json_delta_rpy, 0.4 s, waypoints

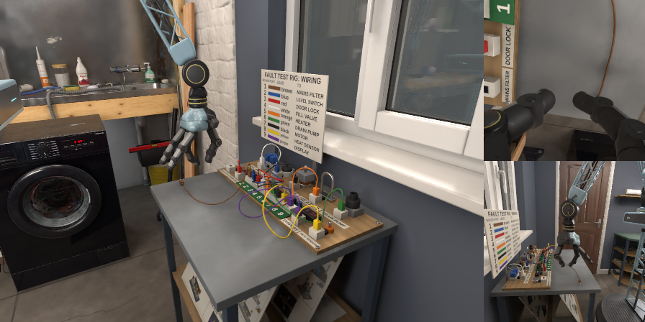R 633 188 99, 0 0 -100, -99 -17 0, 20, tips 0 -23 176, 30 125 157, 0 20 178, -30 124 157. Base. Camera 354 -707 447, 40 84 -36, 90 -44 -2

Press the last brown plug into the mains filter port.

{"arm": {"position": {"x": -70.5, "y": 48.1, "z": -18.4}, "rotation": {"roll": -0.1, "pitch": 0.2, "yaw": 4.4}, "thumb": {"thumb_x": 0.0, "thumb_y": -0.5, "thumb_z": 0.0}, "index": {"index_x": 0.0, "index_y": 0.5, "index_z": 0.0}, "middle": {"middle_x": 0.0, "middle_y": 0.7, "middle_z": 0.1}, "ring": {"ring_x": 0.0, "ring_y": -0.1, "ring_z": 0.2}}, "base": {"forward": 0.2, "left": 0.0, "turn_left": 0.1}}
